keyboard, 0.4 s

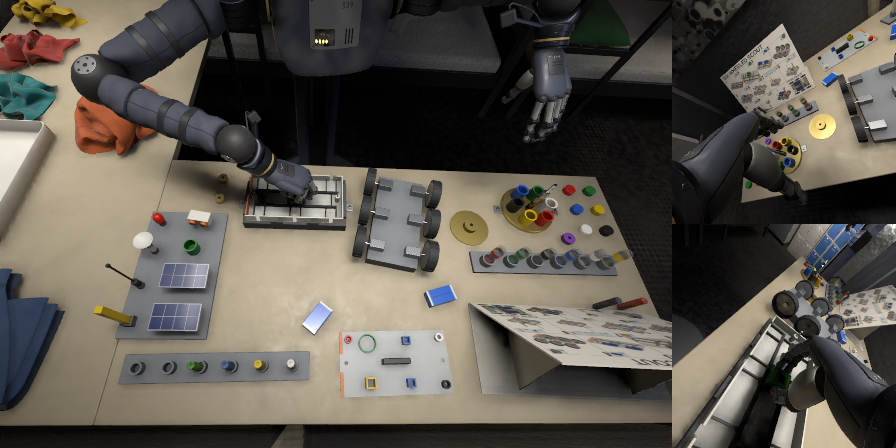R -58 684 437, 1 100 -1, 100 -1 1, 28, tips 15 25 124, 24 68 125, 6 68 125, -10 42 56, -22 42 51. L 436 491 535, 0 100 0, -20 0 98, 96, tips 15 12 123, 21 -106 124, 4 -106 125, -13 -107 122, -28 -104 102. Base. Camera 744, 6 89 46, 100 -6 0

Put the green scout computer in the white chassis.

R> d3 r26 s13 e2 z8 thumb 0 -3 0 index 0 3 0 middle 0 4 0 ring 0 0 3
